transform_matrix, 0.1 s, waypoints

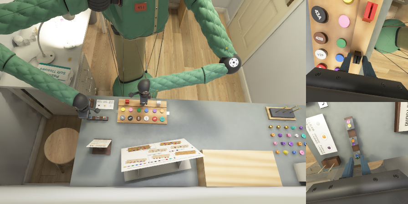R 438 -509 65, 0 0 -100, 91 -41 0, 20. L 474 -143 50, 0 0 -100, -91 41 0, 32. Base. Camera 918 -396 1143, -34 26 -90, 41 91 10
right matrix: 0.413 0.911 -0.003 0.438 0.911 -0.413 0.000 -0.509 -0.002 -0.003 -1.000 0.065; gripper: 0.020
left matrix: -0.408 -0.913 0.003 0.474 -0.913 0.408 0.005 -0.143 -0.006 -0.001 -1.000 0.050; gripper: 0.032
base: 0.000 0.000 0.000

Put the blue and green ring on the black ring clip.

right matrix: 0.413 0.911 -0.001 0.439 0.911 -0.413 -0.006 -0.509 -0.006 0.001 -1.000 0.065; gripper: 0.019
left matrix: -0.417 -0.909 0.003 0.474 -0.909 0.418 0.006 -0.143 -0.007 0.000 -1.000 0.051
